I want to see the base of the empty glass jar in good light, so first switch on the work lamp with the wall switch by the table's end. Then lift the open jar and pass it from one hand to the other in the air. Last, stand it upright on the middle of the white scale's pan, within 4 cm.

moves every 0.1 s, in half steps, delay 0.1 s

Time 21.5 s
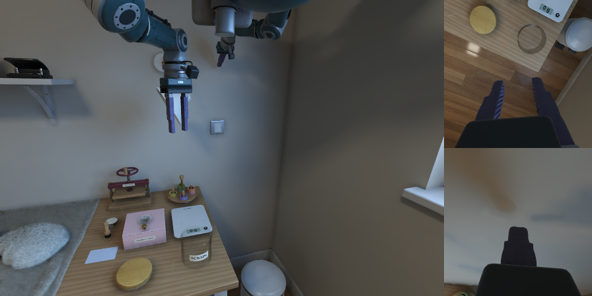C518 R497481555476558578596500529000e548452467 L470538398500600500568500573034e457472344

R500526500e502528500 L500526500e498528500
R500532500e500534500 L500532500e500532500
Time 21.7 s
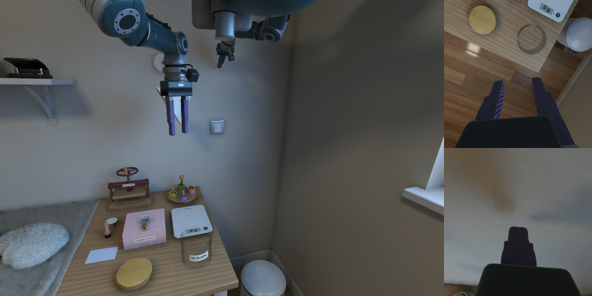C518 R497484555476558578596500529000e549454467 L470541398500600500568500573034e457474344

R500540500e500542500 L500540500e500540500
R500548500e500546500 L500548500e500546500
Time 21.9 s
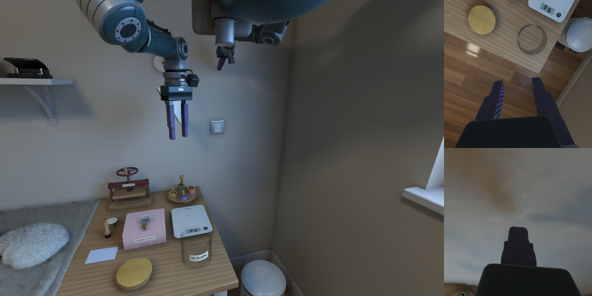C518 R497489555476558578596500529000e548458467 L470546398500600500568500573034e457478344

R500554500e500550500 L500554500e502550498
R500556500e500550498 L500556500e502550498
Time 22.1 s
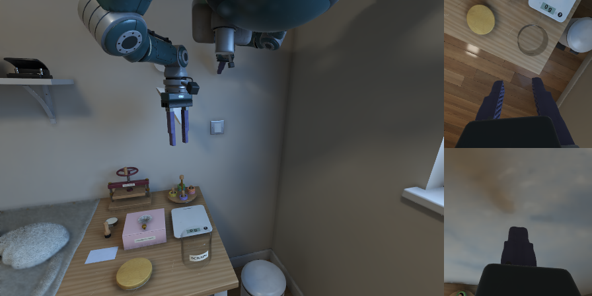C518 R497493555476558578596500529000e548463467 L469550398500600500568500573034e457483344

R500554500e500550498 L500554500e502548498
R500550500e500548500 L500548500e500546500
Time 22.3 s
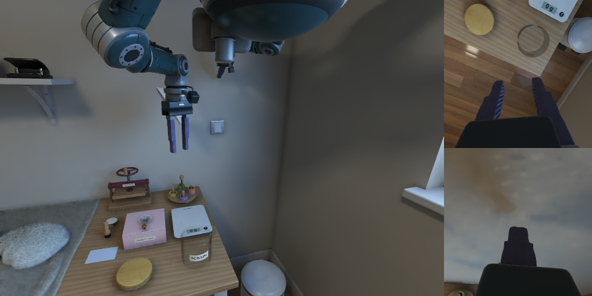C518 R497498555476558578596500529000e548468466 L469555398500600500568500573034e457488344

R500548500e500548500 L500548500e500548500
R500548500e502548500 L500546500e500548500
